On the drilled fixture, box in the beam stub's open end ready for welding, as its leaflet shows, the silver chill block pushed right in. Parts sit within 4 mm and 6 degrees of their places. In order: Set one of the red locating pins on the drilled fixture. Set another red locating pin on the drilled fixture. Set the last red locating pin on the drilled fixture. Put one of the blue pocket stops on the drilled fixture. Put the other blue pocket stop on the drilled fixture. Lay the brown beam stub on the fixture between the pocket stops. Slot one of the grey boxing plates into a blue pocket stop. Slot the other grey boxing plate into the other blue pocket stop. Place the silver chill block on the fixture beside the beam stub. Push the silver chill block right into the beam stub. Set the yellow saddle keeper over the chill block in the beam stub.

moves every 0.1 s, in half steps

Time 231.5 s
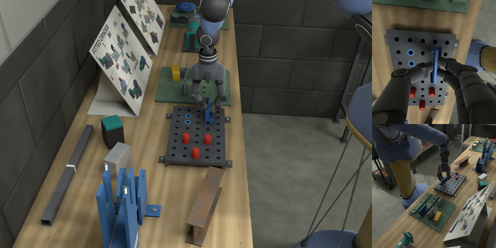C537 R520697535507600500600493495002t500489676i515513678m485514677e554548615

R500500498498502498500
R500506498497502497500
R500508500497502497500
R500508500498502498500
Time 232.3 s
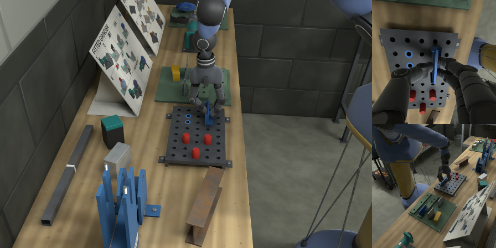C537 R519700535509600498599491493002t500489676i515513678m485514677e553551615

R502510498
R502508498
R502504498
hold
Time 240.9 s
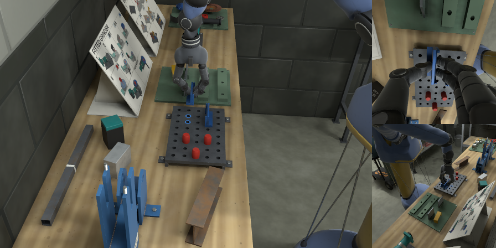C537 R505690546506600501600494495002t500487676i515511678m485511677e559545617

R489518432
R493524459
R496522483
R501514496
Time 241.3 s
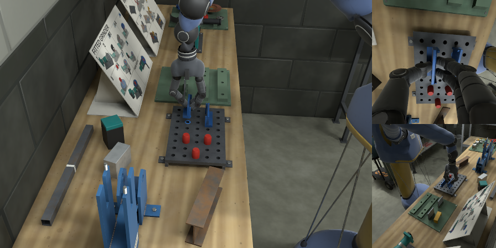C537 R503695535507600500600493495002t500487676i515511678m485511677e551546608

R502506498
R502498498
hold
hold
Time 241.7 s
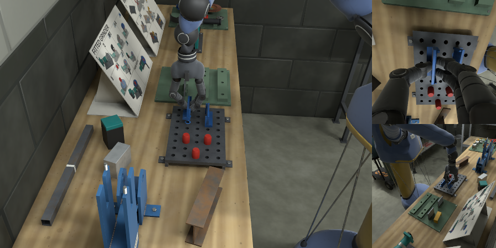C537 R503696535506600500600494495002t500487676i515511678m485511677e550546609

hold
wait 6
R504506499
R507514497500502500500
R505514497
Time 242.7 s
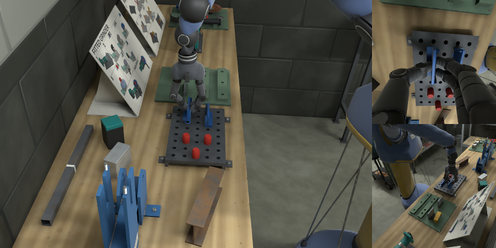C537 R503698535506600499600494495002t500487676i515511678m485511677e550547609

R502510498
R502508498
R502510498
R502510498
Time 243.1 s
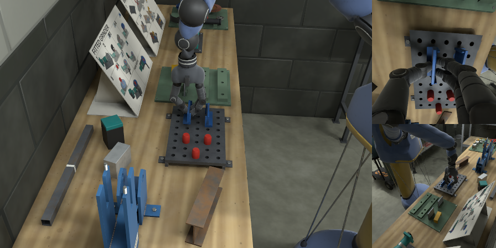C537 R503701535506600499600494494002t500487676i515511678m485511677e548549608

R502510498
R502506498
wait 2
Rt500518491i500485494m500485494
Rt500506497i500495498m500495498
Rt500499500i500501500m500501500
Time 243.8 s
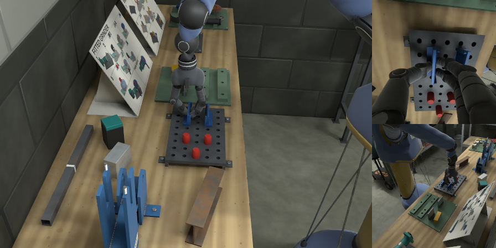C537 R503703535506600499600494494003t500486676i515512678m485511678e547550608

Rt500498500i500502500m500502500
Rt500497500i500503500m500503500
Rt500496500i500504500m500504500
Rt500487500i500514500m500514500
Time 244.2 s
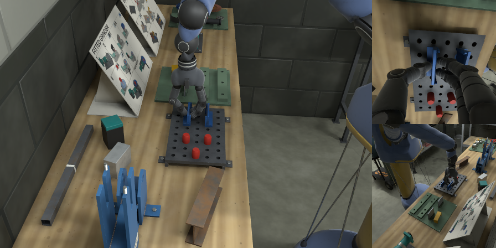C537 R503703535506600499600494494011t500482676i515515678m485515678e547550608

Rt500480501i500521500m500521500
Rt500474501i500526500m500526500
Rt500474500i500527500m500527500
hold
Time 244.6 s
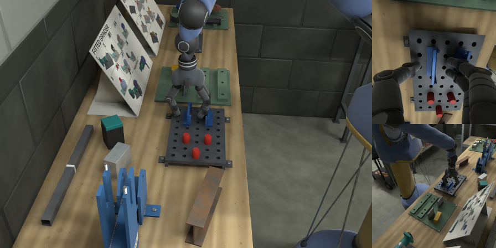C537 R503703535506600499600494494069t500453677i515544678m485544678e547550608

Rt500491500
R504498499i500507500m500507500
Ri500506500m500506500
Ri500507500m500506500
Rm500506500
Ri500506500m500506500
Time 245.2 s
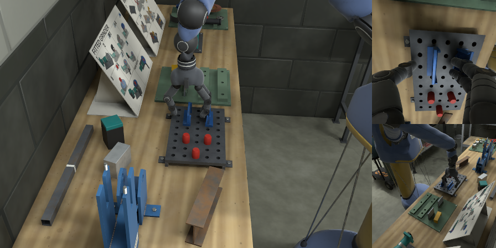C537 R503703535507600499600493494081t500447677i515550678m485550678e547550608

Ri500506500
R506496499
R506482499i500506500m500505500
R506466499m500505500
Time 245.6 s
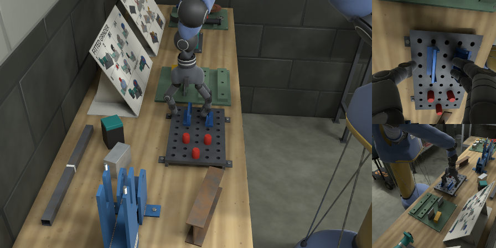C537 R503701535507600499600493494084t500447677i515554678m485554678e548549608

R504448499e520484513
R502438498i500501499m500498500e522482511
R500446498i500498500m500496500
R500460498i500496500
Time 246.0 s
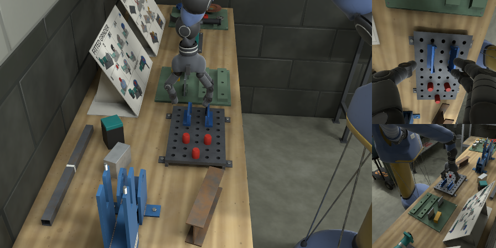C537 R503690535506600499600494494084t500447677i515555678m485553678e553544610

R500478498i500496500
R502492498
hold
hold
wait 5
